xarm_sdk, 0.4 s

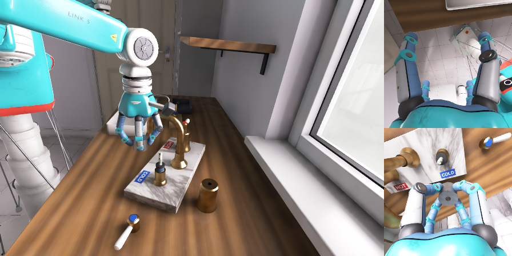R 232 -599 139, 0 -1 -100, -87 49 -1, 29, tips 0 -21 122, 21 0 123, 0 22 123, -21 0 122. L 412 74 299, 0 0 -100, 0 -100 0, 126, tips 0 73 123, 73 0 123, 0 -73 123, -73 0 123. Base. Camera 46 -966 379, 63 64 -44, 74 -67 9
right.set_servo_cartesian([232.3, -599.0, 138.8, -179.7, -0.6, -119.5])
right.set_gripper_position(196)
right.move_thumb(0.0, -20.9, 122.5)
right.move_index(21.5, 0.0, 123.0)
right.move_middle(0.0, 21.6, 122.7)
right.move_ring(-21.0, 0.0, 122.4)
left.set_servo_cartesian([411.8, 74.2, 298.6, -180.0, 0.1, 0.0])
left.set_gripper_position(850)
left.move_thumb(0.0, 72.7, 123.1)
left.move_index(72.8, 0.0, 123.1)
left.move_middle(0.0, -72.8, 123.1)
left.move_ring(-72.8, 0.0, 123.1)
base.move(0.0, 0.0, 0.0)

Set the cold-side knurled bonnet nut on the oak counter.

right.set_servo_cartesian([194.3, -533.2, 71.6, -179.8, -0.4, -131.2])
right.set_gripper_position(96)
right.move_thumb(0.0, -4.5, 114.1)
right.move_index(-1.5, 0.0, 111.0)
right.move_middle(0.0, -1.4, 110.7)
right.move_ring(1.0, 0.0, 111.4)
left.set_servo_cartesian([412.2, 74.1, 298.5, -180.0, 0.0, 0.0])
